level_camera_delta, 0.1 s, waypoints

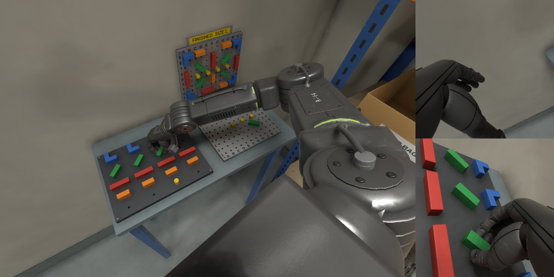R -160 568 378, 1 100 0, -97 1 25, 15, tips 12 25 105, 20 53 105, 5 53 105, -8 34 55, -18 33 50. L -425 271 107, 0 100 0, 62 0 -78, 81, tips 13 10 103, 18 -89 104, 3 -90 105, -11 -90 102, -24 -88 86. Base. Head -38 53. Camera 1479, 0 80 60, 100 0 0

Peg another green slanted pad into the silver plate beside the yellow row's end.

R500501500500500502485t501516495i499491497m500492497r500500498l500500498 L500500500500500500500 B501500500 E500499
